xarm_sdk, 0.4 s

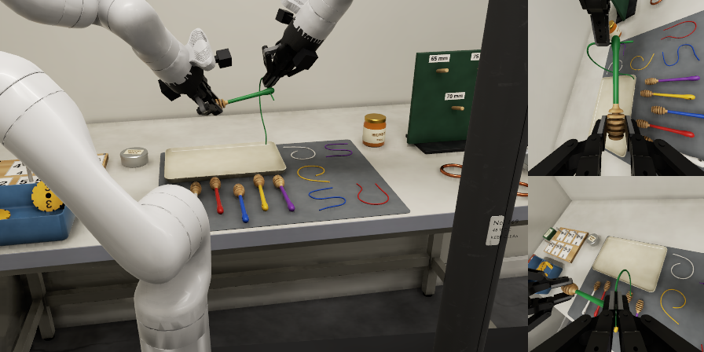R 613 147 1066, 40 49 -77, 46 -84 -29, 1. L 574 279 1028, 61 -41 -67, -79 -24 -57, 24. Camera -489 247 1348, 90 -6 -42, -8 -100 -1
right.set_servo_cartesian([613.1, 147.1, 1065.9, -159.2, -34.3, 16.9])
right.set_gripper_position(13)
left.set_servo_cartesian([574.4, 278.6, 1027.6, -139.9, -28.1, -94.7])
left.set_gripper_position(240)

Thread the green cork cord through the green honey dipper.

right.set_gripper_position(304)
left.set_servo_cartesian([574.4, 278.7, 1027.6, -139.9, -28.1, -94.7])
left.set_gripper_position(0)
